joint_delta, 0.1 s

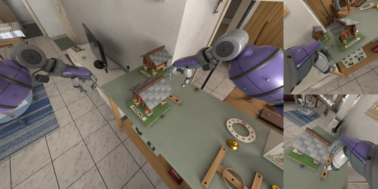R joints 74 49 -41 108 69 -76 3, 523 -164 233, 2 1 -100, 75 66 2, 52, tips 15 13 124, 24 80 125, 6 80 125, -10 40 66. L joints 60 55 -26 103 79 -77 -21, 501 250 200, 0 0 -100, -65 76 0, 24, tips 15 -27 124, 23 -66 125, 6 -66 125, -10 -40 66. Torso joints 466. Base. Head 0 48. Camera 149 0 553, 67 0 -74, 0 -100 0

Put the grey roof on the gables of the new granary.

R472581528499570520439501t500500500i500500500m500500500r500500499 L500500499499499500499501t500500500i500500500m500500500r500500499 B500500500
